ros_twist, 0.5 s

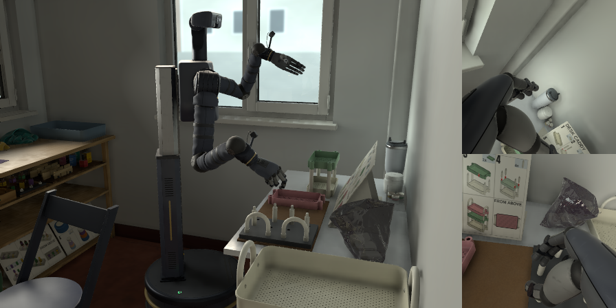R 311 -522 170, 35 32 -88, 76 -65 7, 31, tips 15 24 124, 24 70 126, 6 69 125, -10 40 66, -22 39 60. L 539 115 584, 38 -86 -33, -84 -47 25, 96, tips 15 12 123, 21 -106 124, 4 -106 125, -13 -107 122, -28 -104 102. Base. Camera -30 -2039 690, 11 96 -25, 99 -11 0

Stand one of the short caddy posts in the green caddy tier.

right_twist: {linear: {x: -0.056, y: -0.065, z: -0.073}, angular: {x: 0.19, y: -0.05, z: -0.55}}
right_gripper: {position: 0.031}
right_thumb: {thumb_x: 0.000, thumb_y: 0.000, thumb_z: 0.000}
right_index: {index_x: 0.000, index_y: 0.000, index_z: 0.000}
right_middle: {middle_x: 0.000, middle_y: 0.000, middle_z: 0.000}
right_ring: {ring_x: 0.000, ring_y: 0.000, ring_z: 0.000}
right_little: {little_x: 0.000, little_y: 0.000, little_z: 0.000}
left_twist: {linear: {x: 0.000, y: 0.000, z: 0.000}, angular: {x: 0.00, y: 0.00, z: 0.00}}
left_gripper: {position: 0.096}
left_thumb: {thumb_x: 0.000, thumb_y: 0.000, thumb_z: 0.000}
left_index: {index_x: 0.000, index_y: 0.000, index_z: 0.000}
left_middle: {middle_x: 0.000, middle_y: 0.000, middle_z: 0.000}
left_ring: {ring_x: 0.000, ring_y: 0.000, ring_z: 0.000}
left_little: {little_x: 0.000, little_y: 0.000, little_z: 0.000}
cmd_vel: {linear: {x: 0.000, y: 0.000}, angular: {z: 0.000}}
